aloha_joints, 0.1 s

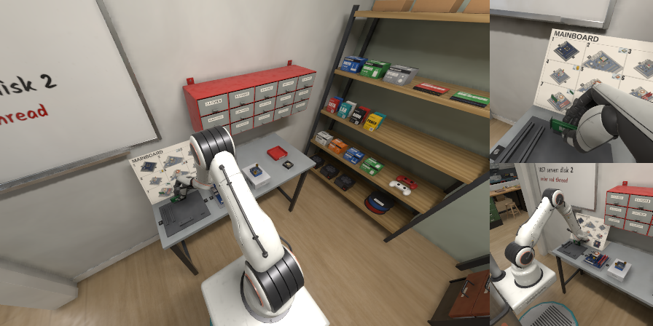R joints -2 48 107 -41 -33 72, 711 155 47, 6 46 -88, 100 1 8, 10, tips 22 49 176, 34 79 178, 9 81 178, -14 57 94, -30 56 85. Torso joints 578. Base. Camera 12 114 880, 61 -38 -70, -52 -85 0
[-0.028, 0.830, 1.861, -0.713, -0.577, 1.260, 0.07, 0.022, 0.049, 0.176, 0.034, 0.079, 0.178, 0.009, 0.081, 0.178, -0.014, 0.057, 0.094, -0.030, 0.056, 0.085, 0.578, 0.000, 0.000, 0.000]

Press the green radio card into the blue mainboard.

[-0.029, 0.830, 1.862, -0.712, -0.577, 1.258, 0.02, 0.022, 0.053, 0.176, 0.034, 0.073, 0.178, 0.009, 0.076, 0.178, -0.014, 0.057, 0.094, -0.030, 0.056, 0.085, 0.578, 0.000, 0.000, 0.000]
